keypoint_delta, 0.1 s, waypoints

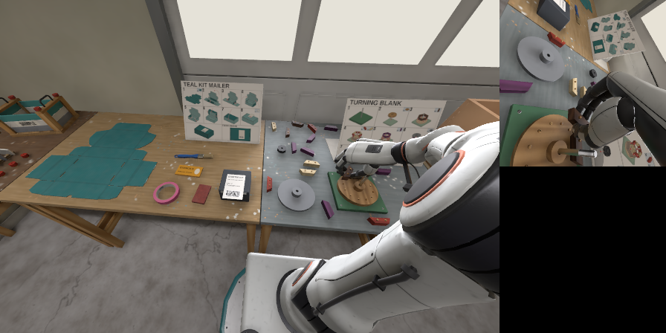R 399 535 428, 16 96 23, -81 -1 58, 17, tips 21 48 176, 33 87 177, 9 86 177, -14 60 79, -31 59 72. Base. Camera 634, 0 76 65, 100 0 0

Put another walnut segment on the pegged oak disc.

R500500500489501508512501490t500508498i500496499m500496499r499500501l501500500 B500500500
